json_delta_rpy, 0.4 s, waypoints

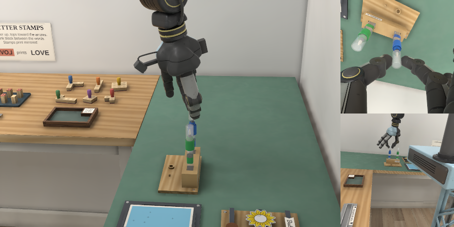R 695 152 171, 21 5 -98, -13 99 2, 13, tips 0 -20 176, 30 106 171, 0 16 178, -30 106 171. Camera 572 -835 630, 7 90 -43, 100 -9 -3

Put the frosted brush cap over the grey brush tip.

{"arm": {"position": {"x": -0.2, "y": 1.0, "z": -4.2}, "rotation": {"roll": -0.3, "pitch": -0.3, "yaw": 0.0}, "grip": 0.00, "thumb": {"thumb_x": 0.0, "thumb_y": 5.3, "thumb_z": -1.6}, "index": {"index_x": 0.0, "index_y": -0.1, "index_z": 0.1}, "middle": {"middle_x": 0.0, "middle_y": -7.8, "middle_z": -2.8}, "ring": {"ring_x": 0.0, "ring_y": -0.1, "ring_z": 0.1}}}
